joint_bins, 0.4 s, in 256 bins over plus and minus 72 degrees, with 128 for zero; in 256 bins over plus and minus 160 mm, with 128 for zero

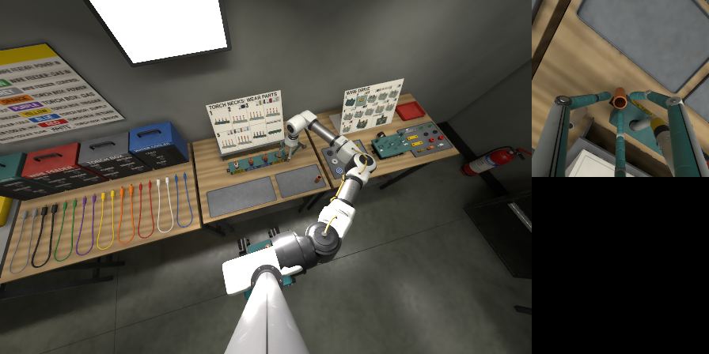R joints 73 57 -77 81 -100 87 108, 569 -341 74, 0 0 -100, -9 100 0, 42, tips 0 -28 199, 23 14 199, -23 13 199. Torso joints 391. Base. Camera 49 -28 1073, 38 -11 -92, -30 -95 0

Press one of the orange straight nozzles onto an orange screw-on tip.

126 128 128 127 127 126 128 47 128 132 128 126 126 128 131 126 128 128 128 128 128
